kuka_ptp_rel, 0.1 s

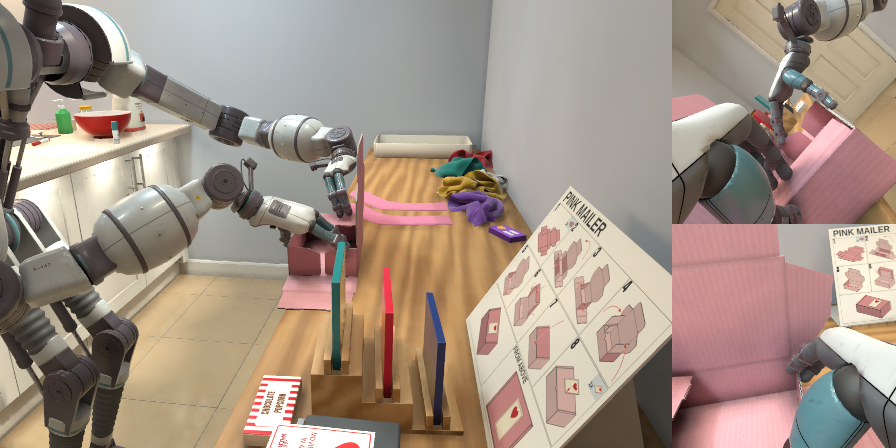R joints 44 30 -39 115 10 -63 82, 714 -38 66, 28 54 -80, 93 -35 9, 119, tips 22 -18 150, 30 132 152, 6 134 152. L joints 66 48 -51 86 122 -54 -92, 753 163 85, 30 -46 -84, 9 89 -45, 29, tips 22 -33 152, 29 -84 154, 6 -81 154. Torso joints 479. Base. Camera 935 -1097 476, -15 94 -32, 99 16 -1

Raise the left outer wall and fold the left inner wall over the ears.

R: PTP_REL {A1 0.01, A2 0.00, A3 0.00, A4 -0.05, A5 0.03, A6 0.03, A7 -0.01}
L: PTP_REL {A1 0.20, A2 -0.05, A3 -0.30, A4 -0.16, A5 -0.30, A6 -0.10, A7 0.26}
L: GRIP(24.2)
